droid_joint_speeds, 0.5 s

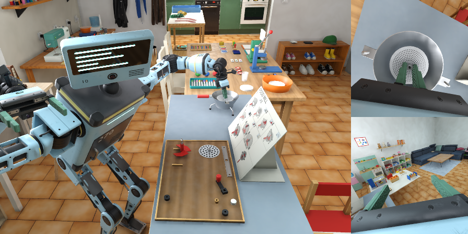R joints 92 93 19 133 84 -91 -139, 340 -418 492, 98 -13 -17, -12 -99 9, 110. L joints 98 100 -62 91 -92 82 32, 393 687 100, 17 14 -98, 64 -77 0, 15. Torso joints 303. Base. Camera 941 -700 823, -48 71 -51, 84 54 -3

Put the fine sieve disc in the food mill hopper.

[0.00, 0.00, 0.00, 0.00, 0.00, 0.00, 0.00, 0.00, -0.10, 0.01, -0.14, 0.02, 0.00, -0.24, 0.03, 0.93, 0.000, 0.000, 0.000, 0.000]
